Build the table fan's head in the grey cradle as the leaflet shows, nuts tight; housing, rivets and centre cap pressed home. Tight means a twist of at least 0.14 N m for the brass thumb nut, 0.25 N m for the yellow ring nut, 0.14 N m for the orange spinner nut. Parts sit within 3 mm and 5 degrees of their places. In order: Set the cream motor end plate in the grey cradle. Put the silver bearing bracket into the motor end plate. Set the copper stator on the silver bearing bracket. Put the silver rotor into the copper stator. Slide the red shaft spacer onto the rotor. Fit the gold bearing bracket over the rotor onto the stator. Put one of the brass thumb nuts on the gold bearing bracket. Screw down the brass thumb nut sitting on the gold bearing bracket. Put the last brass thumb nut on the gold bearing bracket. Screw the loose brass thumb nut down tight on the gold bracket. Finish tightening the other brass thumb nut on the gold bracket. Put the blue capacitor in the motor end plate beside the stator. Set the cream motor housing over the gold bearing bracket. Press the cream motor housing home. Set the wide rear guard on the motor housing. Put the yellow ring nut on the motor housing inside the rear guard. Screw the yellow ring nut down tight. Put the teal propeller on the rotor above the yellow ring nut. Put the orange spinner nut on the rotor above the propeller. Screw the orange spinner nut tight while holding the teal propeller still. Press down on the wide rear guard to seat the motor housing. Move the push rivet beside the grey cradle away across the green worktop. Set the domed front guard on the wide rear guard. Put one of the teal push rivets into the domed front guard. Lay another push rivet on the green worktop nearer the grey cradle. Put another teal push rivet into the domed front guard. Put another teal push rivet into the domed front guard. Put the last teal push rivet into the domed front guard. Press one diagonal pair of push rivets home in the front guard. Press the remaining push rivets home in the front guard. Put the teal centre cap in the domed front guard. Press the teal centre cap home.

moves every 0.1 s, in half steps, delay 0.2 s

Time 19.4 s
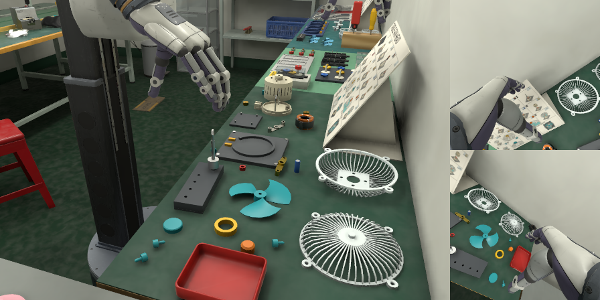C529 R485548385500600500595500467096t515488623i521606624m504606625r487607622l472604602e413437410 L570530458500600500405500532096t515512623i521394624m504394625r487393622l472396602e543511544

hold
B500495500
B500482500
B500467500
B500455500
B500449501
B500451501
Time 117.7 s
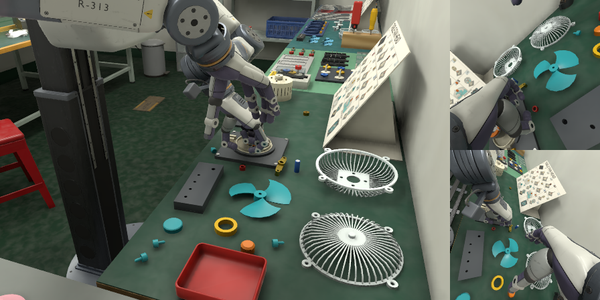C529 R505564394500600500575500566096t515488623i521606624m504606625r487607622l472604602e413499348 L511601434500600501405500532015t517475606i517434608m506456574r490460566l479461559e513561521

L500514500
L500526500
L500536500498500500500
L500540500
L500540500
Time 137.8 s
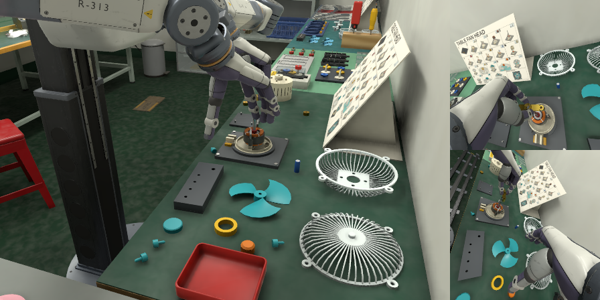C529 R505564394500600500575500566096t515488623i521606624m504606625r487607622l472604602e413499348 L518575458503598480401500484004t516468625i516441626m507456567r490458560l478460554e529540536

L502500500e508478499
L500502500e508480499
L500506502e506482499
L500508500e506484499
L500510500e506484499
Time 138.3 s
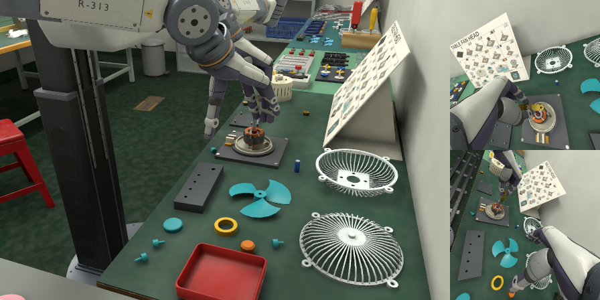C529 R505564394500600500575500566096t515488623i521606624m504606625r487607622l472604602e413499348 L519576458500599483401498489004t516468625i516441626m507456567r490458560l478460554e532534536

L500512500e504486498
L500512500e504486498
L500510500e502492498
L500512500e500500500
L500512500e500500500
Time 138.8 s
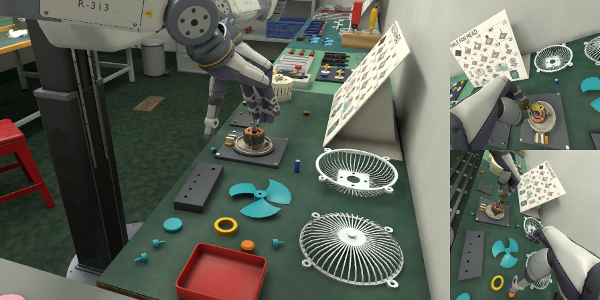C529 R505564394500600500575500566096t515488623i521606624m504606625r487607622l472604602e413499348 L519578458500599483401498489004t516468625i516441626m507456567r490458560l478460554e533530536

L500512500e498504500
L500512500
L500512500
L500512500
L500510500
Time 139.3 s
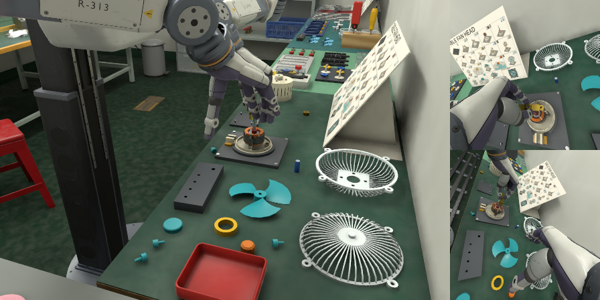C529 R505564394500600500575500566096t515488623i521606624m504606625r487607622l472604602e413499348 L519581457499599483401498489004t516468625i516441626m507456567r490458560l478460554e533531536

L500510500
L500512500
L500512500
L500512500
L500512500
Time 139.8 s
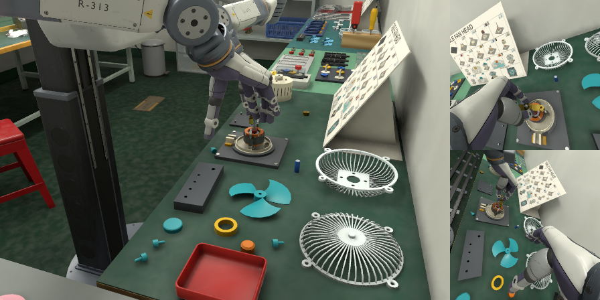C529 R505564394500600500575500566096t515488623i521606624m504606625r487607622l472604602e413499348 L519584458500599483401498489004t516468625i516441626m507456567r490458560l478460554e532532536

L500512500
L500512500
L500512500
L500512500
L500510500
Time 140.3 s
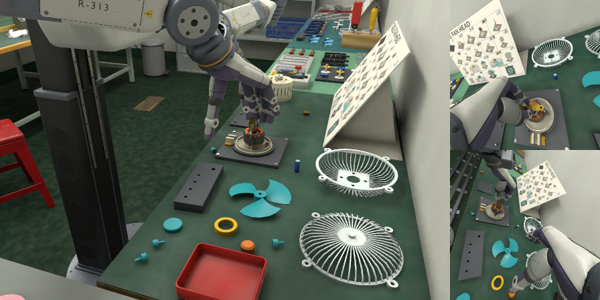C529 R505564394500600500575500566096t515488623i521606624m504606625r487607622l472604602e413499348 L519587458500599483401498489004t516468625i516441626m507456567r490458560l478460554e532534536

L500510500
L500512500
L500512500
L500512500
L500512500
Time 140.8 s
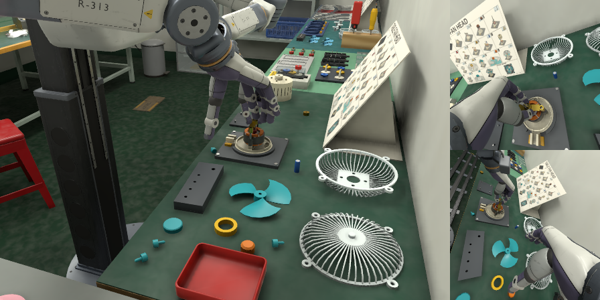C529 R505564394500600500575500566096t515488623i521606624m504606625r487607622l472604602e413499348 L519590457500599483401498489004t516468625i516441626m507456567r490458560l478460554e531536536

L500512500
L500510500e502498498
L500508500
L500506500
hold
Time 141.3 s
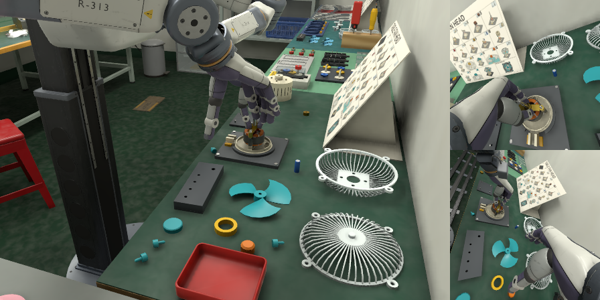C529 R505564394500600500575500566096t515488623i521606624m504606625r487607622l472604602e413499348 L519593458499599483401498489004t516468625i516441626m507456567r490458560l478460554e531537536

hold
L500500500
hold
hold
hold
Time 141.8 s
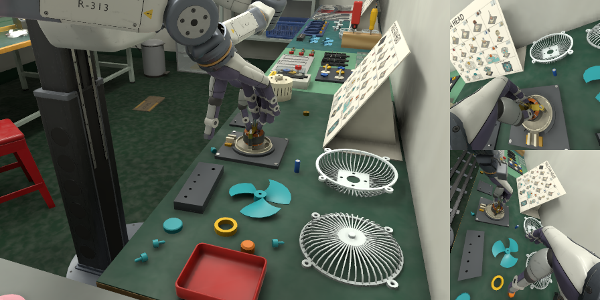C529 R505564394500600500575500566096t515488623i521606624m504606625r487607622l472604602e413499348 L519594458500599483401498489004t516468625i516441626m507456567r490458560l478460554e531537536

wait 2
Lt500496499i500504499m500500501
Lt500499500i500501500m500500501
Lt500502500i500498500m500500499
Lt500504500i500496500m500500499
Lt500506499i500494499m500500501r500500501l500500501
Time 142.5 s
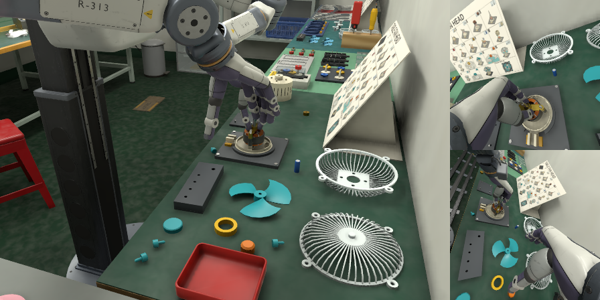C529 R505564394500600500575500566096t515488623i521606624m504606625r487607622l472604602e413499348 L519594458500599483401498489005t516468625i516440626m507456567r490458560l478460554e531537536

Lt499504499r500500502l501501502
Lt499501499r500500503l501501504
Li499499500m499500502r500500503
L500498500
L500494500m500500502r500500502l500500502
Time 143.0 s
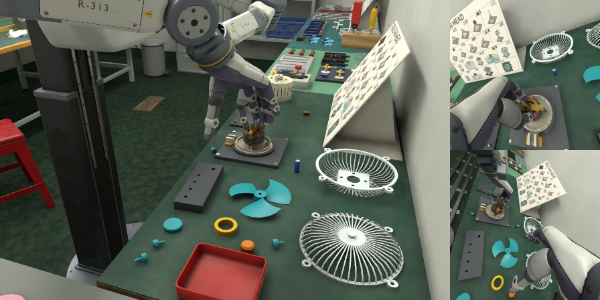C529 R505564394500600500575500566096t515488623i521606624m504606625r487607622l472604602e413499348 L519594458500599483401498489013t515473624i516434625m507456568r490459562l479461557e531537536

L500482500i500501500m500500502
L500462500m500500502
L500444500m500500502r500501501
L500432500m500500502
L500432500m500500502e513458493
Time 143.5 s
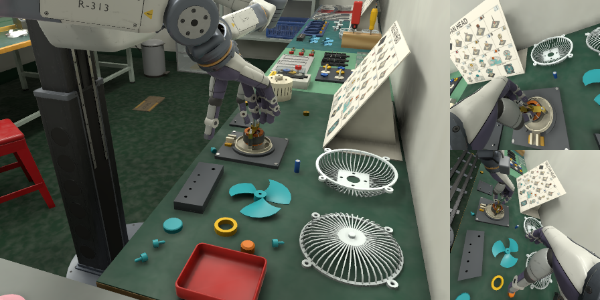C529 R505564394500600500575500566096t515488623i521606624m504606625r487607622l472604602e413499348 L519589458500599483401498489012t515472624i515434625m506456571r490459565l478461559e531535536

L500446500m500500502r500501501e515448490
L500464500e511452489
Le505472493
L500496500
hold
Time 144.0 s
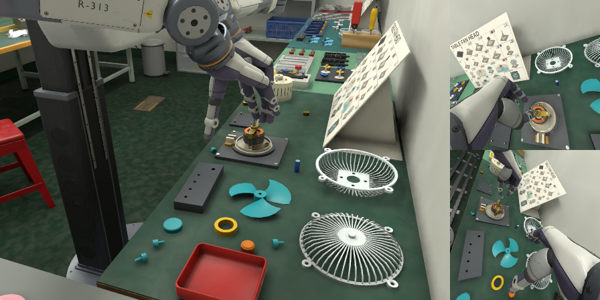C529 R505564394500600500575500566096t515488623i521606624m504606625r487607622l472604602e413500348 L519575458500599483401498489012t515472624i515434625m507456574r490460566l478461560e534525535

hold
Li500499500
Lt499507502i499491502
Lt499520503i499477502
Lt500532500i500467499
Lt501532497i501469496
Lt501522496i501481496
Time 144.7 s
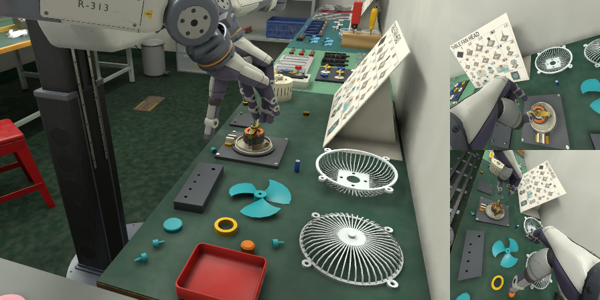C529 R505564394500600500575500566096t515488623i521606624m504606625r487607622l472604602e413499348 L519575458500599483401498489024t514480626i514425627m507456574r490460566l478461560e535524535

hold
hold
hold
hold
L507504509502504500500t500485501i500516501
L518510520502508500500t500483499i500518498
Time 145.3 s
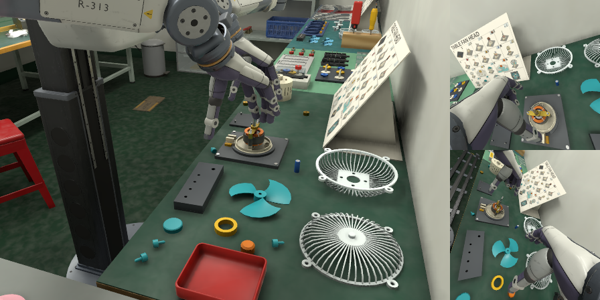C529 R505564394500600500575500566096t515488623i521606624m504606625r487607622l472604602e413499348 L519575458500599483401498489071t515512623i515394624m506456574r490460566l478461560e535524535

L534518541504514500500t500485497i500516495
L548526560504520500500t500490491i501514483
L557532571506526499500t500489484i501511485e493482609
L560532575506526499500t500489486i501510489e485480612
L560532575506526499500t501488490i501509497e479476611
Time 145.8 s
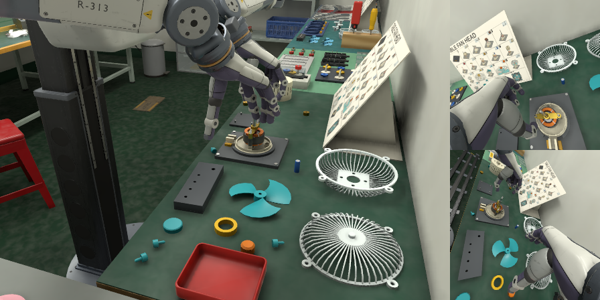C529 R505564394500600500575500566096t515488623i521606624m504606625r487607622l472604602e413499348 L525579465498599486400498498042t516493620i515416618m506456574r490460566l478461560e535523547

L560534575506526497500t501489497i500505500
L562534574506528497500t501495499i501505500
L562534576506528497500
L564534578504526498500i500502500
L562534576504526498500t500499500e461482572
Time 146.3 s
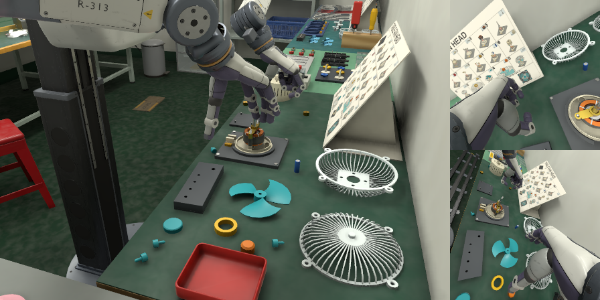C529 R505564394500600500575500566096t515488623i521606624m504606625r487607622l472604602e413499348 L540587484497600493402499522019t517477606i517429608m506456574r490460566l478461560e529518574

L562534576506526497500t500499500e465480558
L560532575506526495500t499500500i500502500e467486550
L557532573504526496500t500498499i501504499m500500498r500499498l501499498e470488541
L553530567504524496500t500499500i500501500m500501500r500499500l501500500
L541522550502518498500i500499500
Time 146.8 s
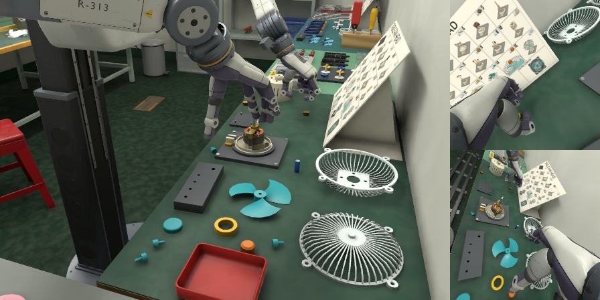C529 R505564394500600500575500566096t515488623i521606624m504606625r487607622l472604602e413499348 L556596504498600498410499544017t517476606i517432608m506456574r490460566l478461560e519514591

L527514531502510498500m500500502r500500501
L514506515502504498500
Li500499500
hold
hold
